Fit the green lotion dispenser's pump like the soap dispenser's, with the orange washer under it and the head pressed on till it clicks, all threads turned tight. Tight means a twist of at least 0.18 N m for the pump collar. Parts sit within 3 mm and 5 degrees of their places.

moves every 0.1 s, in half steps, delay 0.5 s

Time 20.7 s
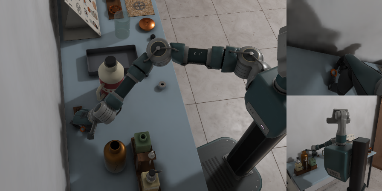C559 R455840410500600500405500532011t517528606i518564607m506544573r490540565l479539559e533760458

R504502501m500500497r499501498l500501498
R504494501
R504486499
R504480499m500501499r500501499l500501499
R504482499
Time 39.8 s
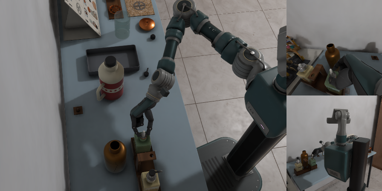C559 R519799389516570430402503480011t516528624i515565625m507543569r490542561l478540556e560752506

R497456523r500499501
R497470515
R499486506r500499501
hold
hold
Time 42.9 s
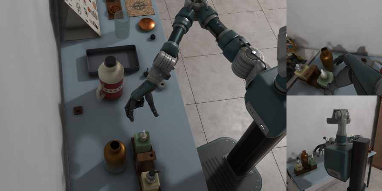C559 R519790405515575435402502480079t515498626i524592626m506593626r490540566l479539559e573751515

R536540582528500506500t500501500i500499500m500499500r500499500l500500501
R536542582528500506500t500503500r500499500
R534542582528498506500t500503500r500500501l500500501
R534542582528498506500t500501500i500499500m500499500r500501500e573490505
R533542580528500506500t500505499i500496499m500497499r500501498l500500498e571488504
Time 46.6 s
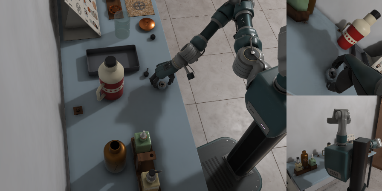C559 R544833469500600500402500481053t515513625i524581625m506581625r490540566l479539560e622751527

hold
R500504498t500505500i500495500m500495500
hold
R499504496t500505500i500495500m500495500
Rt500505500i500495500m500495500
Ri500495500m500495500
Rt499504500i500495500m500495500
Rt499504500i500495500m500495500
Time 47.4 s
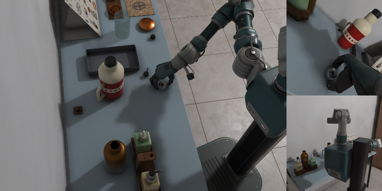C559 R544834470500600500402500481048t515515625i524578625m506578625r490540566l479539560e623752527

Rt500505500i500495500m500495500
Rt500501500i500499500m500495500
Rt500502500i500499500m501500500
Rt501513497i499494498m500496498r500500499l500500499
Rt502524493i499489497m500491496r500500497l500500497
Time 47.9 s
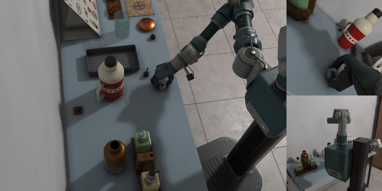C559 R543834469500600500402500481034t515521625i523570625m506570625r490540566l479539560e622752527

R501496498t503530490i498485496m499487495
R500476498i498485496r500500497l501500497
R496456493500498500500i498484496m499486495r500500497l501501497
R478442478500490500500i498483495
R458436461500482500500r500500497l500500498
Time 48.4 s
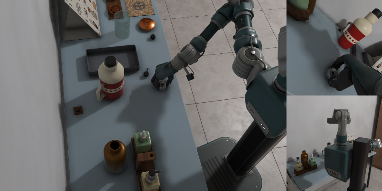C559 R543834469500600500402500481030t515523625i524569625m506568625r490540565l479539559e622752527

R442436448500476500500r500500497l500500498e434492501
R437438443500474500500
R436438439500472500500r500501498l500501498
R440440436500472500500
R445440431500472500500
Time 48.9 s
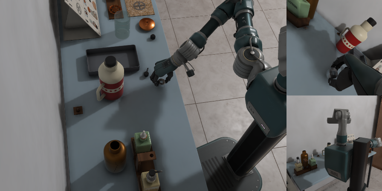C559 R540824467499600500403499476028t515525624i524569626m506567625r490540561l479540555e622748527

R450442426500472500500r499501499l500501499
R456446420500472500500
R461448415500472502500
R473452410500472502500r500501499
R484458405498472500500
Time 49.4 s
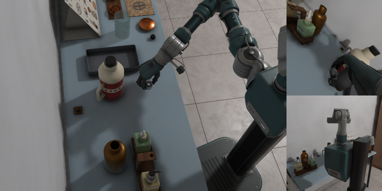C559 R524808451500600500412500453028t515525624i524569626m506567625r490541558l479541552e601748525

R493464401498472500500
R503470399500472502500
R513476398500472502500
R519480399500472500500
R524484402500474500500
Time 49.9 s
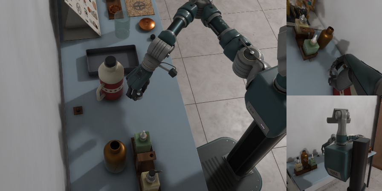C559 R513794429500600500427500431028t515525624i524569626m506567625r490542556l478541551e576750517

R525486408498476500500
R522490429498482500500
R517494451500486500500
R511496475
hold
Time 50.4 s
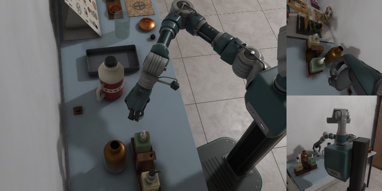C559 R515788402500600500448500415028t515525624i524569626m506567625r490542556l478541551e555750501

hold
hold
hold
hold
hold
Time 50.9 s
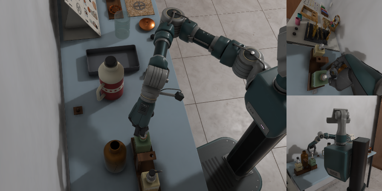C559 R519786388500600500459500409028t515525624i524569626m506567625r490542556l478541551e545750489

hold
hold
R504498499
hold
R504498499
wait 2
R504518501
R507536503
R505550503e507494513
R504552501
R502542500t502528491m500487495r500501499
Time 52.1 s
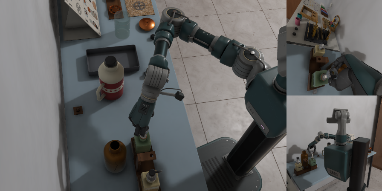C559 R519786388500600500459500409028t515525624i524569626m506567625r490542556l478541551e545750489

R503534497
R501520496
R501514496
hold
hold
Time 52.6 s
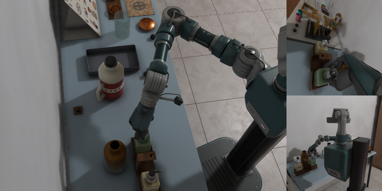C559 R520797389500600500459500409028t515525624i524569626m506567625r490542556l478541551e546751491

hold
hold
hold
hold
hold
